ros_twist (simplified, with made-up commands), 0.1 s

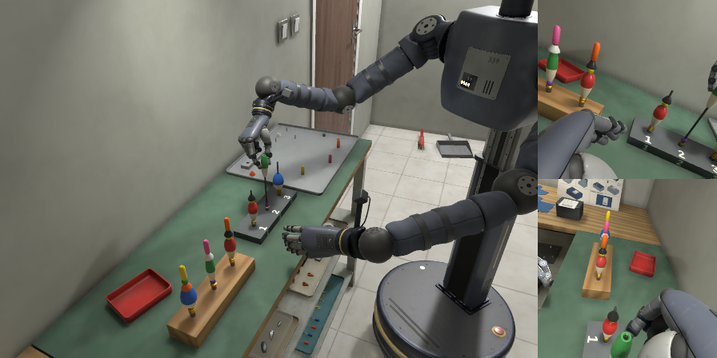R 673 -224 192, -8 37 -93, 96 27 3, 8, tips 15 31 125, 15 62 125, 7 45 62, -10 43 55, -22 42 51. L 665 14 111, -30 -79 -54, -92 38 -4, 96, tips 15 12 123, 21 -106 124, 4 -106 125, -12 -107 122, -28 -104 102. Base. Camera 1077 660 755, -36 -76 -54, -89 46 -5

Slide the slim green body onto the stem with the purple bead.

right_twist: {linear: {x: 0.000, y: 0.000, z: -0.068}, angular: {x: 0.00, y: 0.00, z: 0.00}}
right_gripper: {position: 0.000}
right_thumb: {thumb_x: 0.000, thumb_y: 0.000, thumb_z: 0.000}
right_index: {index_x: 0.000, index_y: 0.000, index_z: 0.000}
right_middle: {middle_x: 0.000, middle_y: 0.000, middle_z: 0.000}
right_ring: {ring_x: 0.000, ring_y: 0.000, ring_z: 0.000}
right_little: {little_x: 0.000, little_y: 0.000, little_z: 0.000}
left_twist: {linear: {x: 0.000, y: 0.000, z: 0.000}, angular: {x: 0.00, y: 0.00, z: 0.00}}
left_gripper: {position: 0.096}
left_thumb: {thumb_x: 0.000, thumb_y: 0.000, thumb_z: 0.000}
left_index: {index_x: 0.000, index_y: 0.000, index_z: 0.000}
left_middle: {middle_x: 0.000, middle_y: 0.000, middle_z: 0.000}
left_ring: {ring_x: 0.000, ring_y: 0.000, ring_z: 0.000}
left_little: {little_x: 0.000, little_y: 0.000, little_z: 0.000}
cmd_vel: {linear: {x: 0.000, y: 0.000}, angular: {z: 0.00}}
